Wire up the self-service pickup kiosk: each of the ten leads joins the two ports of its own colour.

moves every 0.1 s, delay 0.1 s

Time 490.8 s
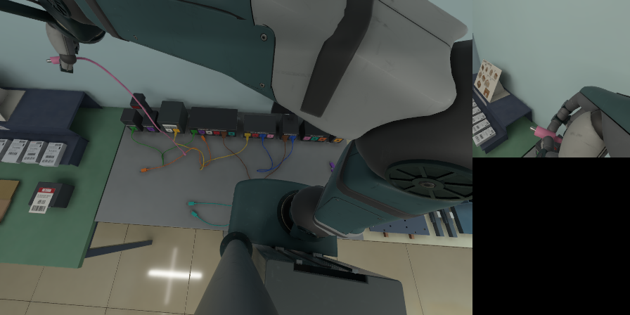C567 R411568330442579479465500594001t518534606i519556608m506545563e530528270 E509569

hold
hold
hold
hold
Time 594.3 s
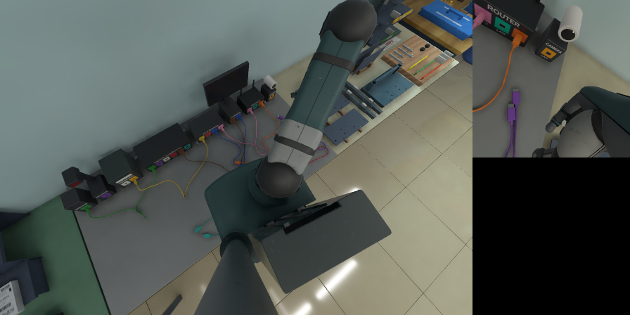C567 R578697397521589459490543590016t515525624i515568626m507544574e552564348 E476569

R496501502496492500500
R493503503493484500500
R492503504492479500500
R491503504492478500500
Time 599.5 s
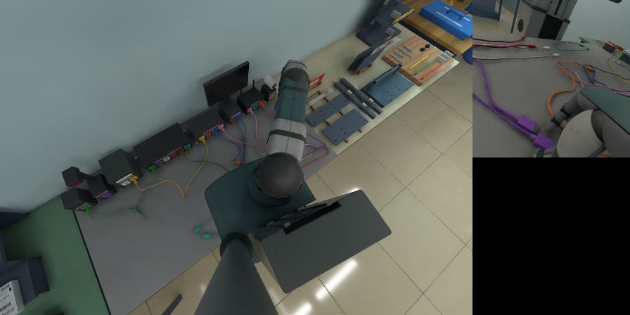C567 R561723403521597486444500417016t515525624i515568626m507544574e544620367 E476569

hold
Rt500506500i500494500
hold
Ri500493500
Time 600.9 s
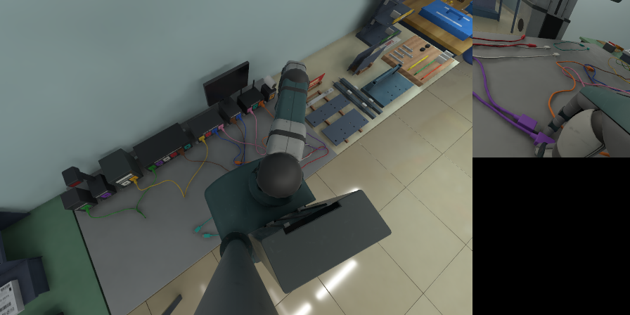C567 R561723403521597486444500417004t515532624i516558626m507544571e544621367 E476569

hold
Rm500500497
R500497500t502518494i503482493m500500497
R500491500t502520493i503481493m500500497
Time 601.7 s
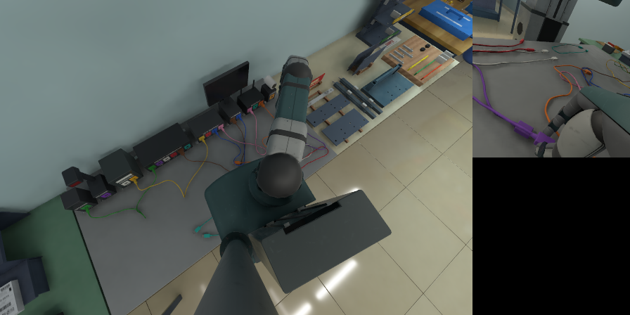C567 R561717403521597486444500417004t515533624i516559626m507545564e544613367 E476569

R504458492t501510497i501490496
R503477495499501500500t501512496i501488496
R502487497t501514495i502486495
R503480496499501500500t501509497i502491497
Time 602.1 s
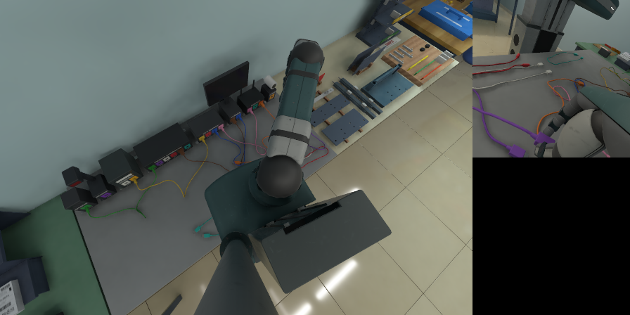C567 R563702400521597486443501418005t515533624i516559626m507545563e546597366 E476569

R505464492500502500500
R506452488500502500500
R506452489500502500500i501491497
R505461492499502500500t501511497i501489496
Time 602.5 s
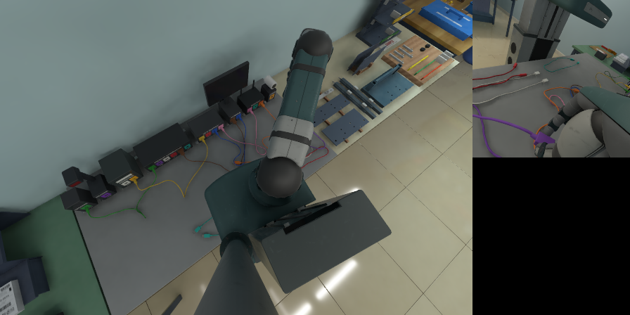C567 R564692398521597485441501419005t515533624i516559626m507545563e546585362 E476569

R503474495t501513496i501487495
R501486497t501509498i501491498
R502482497500501500500
R504464494500502500500
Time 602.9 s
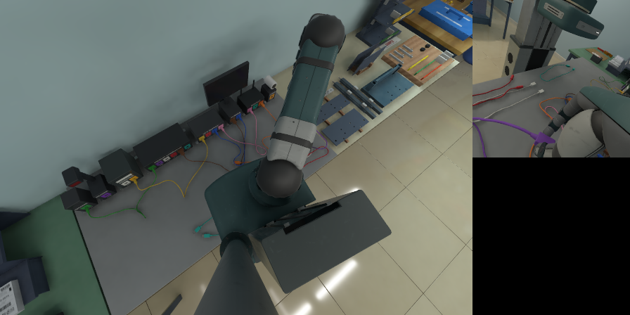C567 R566677395521597485439500420005t515533624i516559626m507545563e547576358 E476569

R507448492500502500500i502490497
R507443492499502500500t501510497i502489496
R506454495499502500500t501512496i502487495
R503473498t501514496i502486495
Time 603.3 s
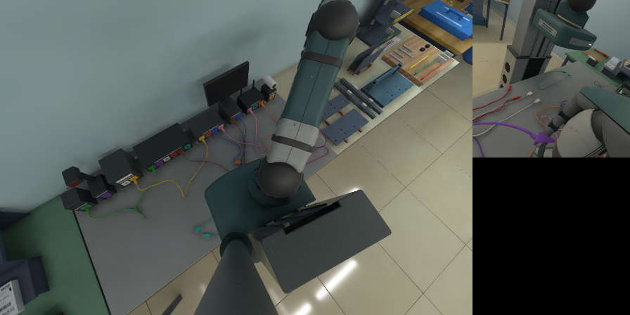C567 R568659392520597484437501422005t515533624i516559626m507545563e546565352 E476569

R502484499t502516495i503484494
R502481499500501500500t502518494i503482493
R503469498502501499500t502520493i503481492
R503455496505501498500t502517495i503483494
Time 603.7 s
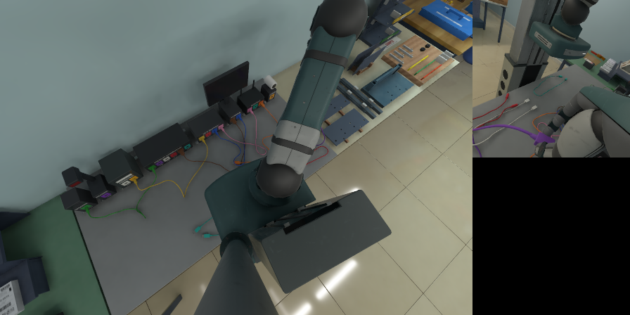C567 R570649391520597484436500423004t515533624i516558626m507545563e546560348 E476569

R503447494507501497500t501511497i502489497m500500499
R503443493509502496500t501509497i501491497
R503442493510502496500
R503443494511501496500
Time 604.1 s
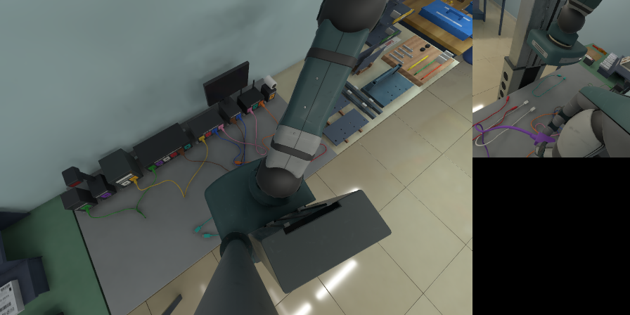C567 R571629389524597493435510425004t515533624i516559626m507545562e543549338 E476569

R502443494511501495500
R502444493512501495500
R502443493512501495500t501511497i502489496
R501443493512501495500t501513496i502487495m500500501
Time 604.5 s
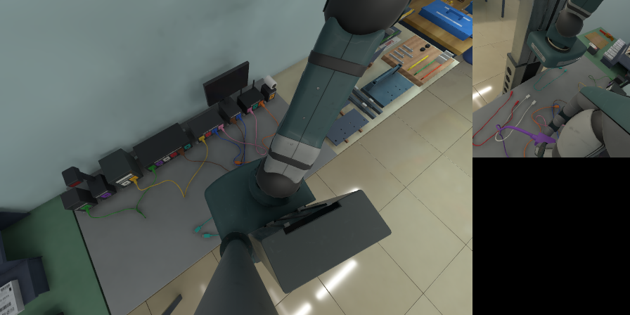C567 R573605387530595508435527429005t515533624i516559626m507545562e539538324 E476569

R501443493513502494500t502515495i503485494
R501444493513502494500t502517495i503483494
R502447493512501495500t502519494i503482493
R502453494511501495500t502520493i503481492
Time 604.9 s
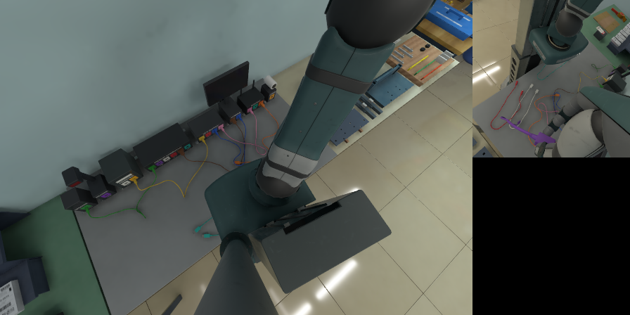C567 R574581385538589525436544437004t516533624i516558625m507545563e534532311 E476569

R501467497508501496500t502519493
R500483499
hold
hold
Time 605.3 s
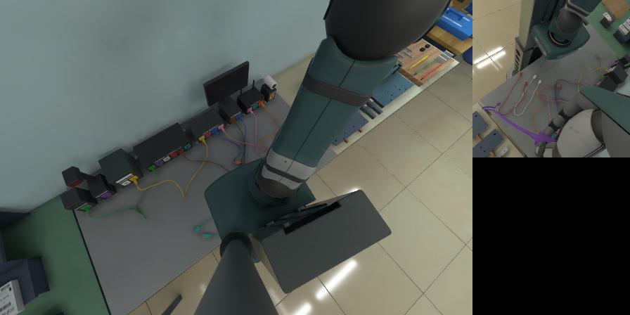C567 R575567383543584534438555443004t516533624i516558625m507545563e532530306 E476569

hold
hold
hold
hold
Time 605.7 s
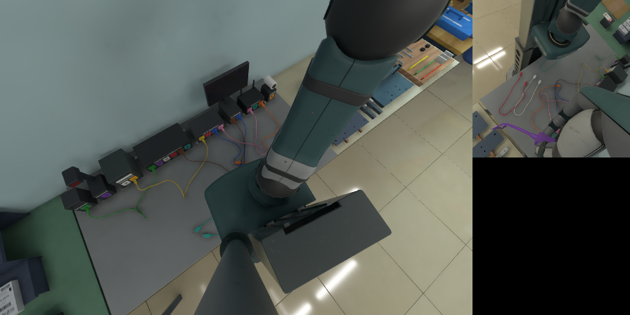C567 R575567383543584534438554443004t516534624i516559625m507545563e532530306 E476569

R500500500
hold
hold
hold
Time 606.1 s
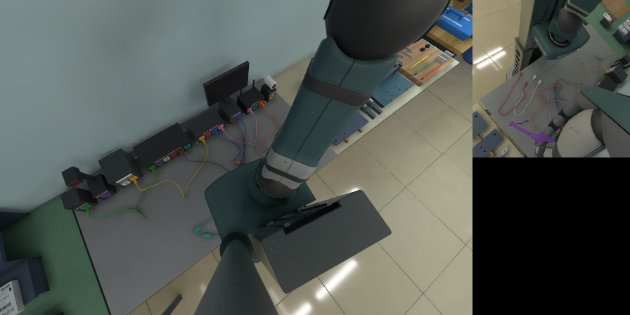C567 R575567383543584534438554443004t516534624i516559625m507545563e532530306 E476569

hold
hold
hold
hold
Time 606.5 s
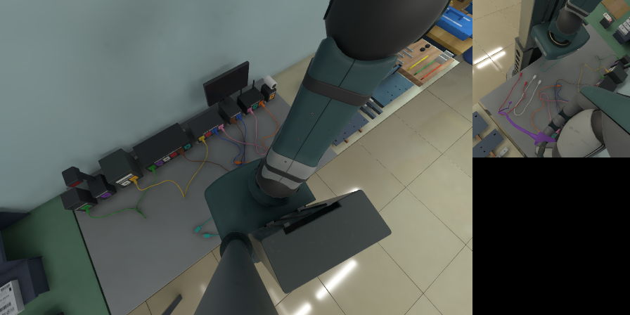C567 R575567383543584534438554443004t516534624i516559625m507545563e532530306 E476569

hold
hold
hold
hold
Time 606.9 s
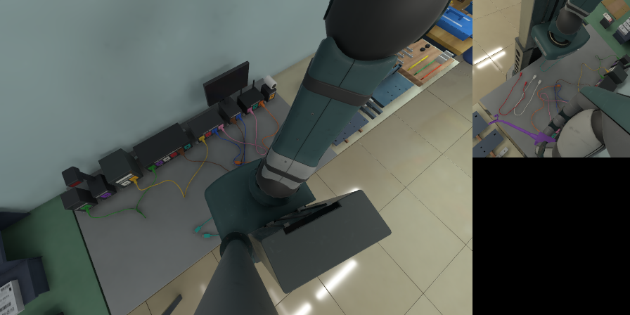C567 R575567383543584534438554443004t516534624i516559625m507545563e532530306 E476569

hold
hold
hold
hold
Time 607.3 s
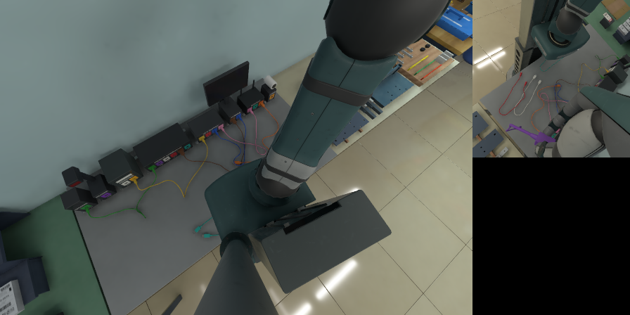C567 R575567383543584534438554443004t516534624i516559625m507545563e532530306 E476569

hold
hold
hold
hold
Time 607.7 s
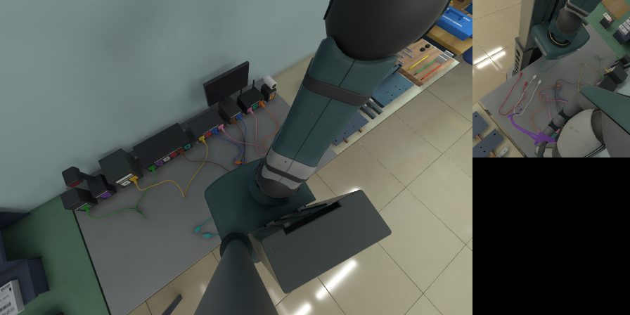C567 R575567383543584534438554443004t516534624i516559625m507545563e532530306 E476569

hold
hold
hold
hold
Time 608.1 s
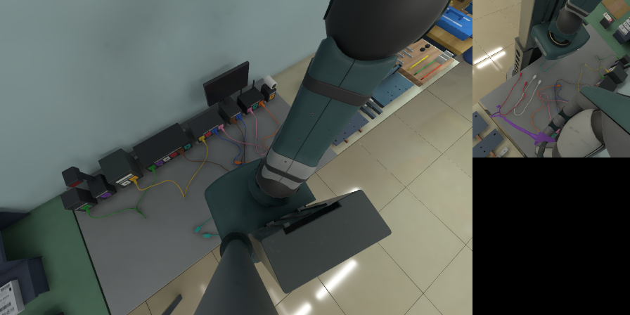C567 R575567383543584534438554443004t516534624i516559625m507545563e532530306 E476569

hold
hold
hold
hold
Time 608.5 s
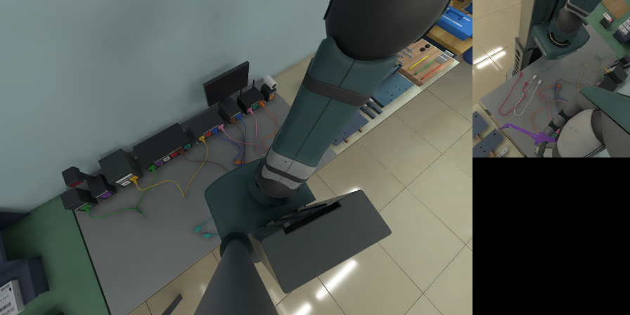C567 R575567383543584534438554443004t516534624i516559625m507545563e532530306 E476569

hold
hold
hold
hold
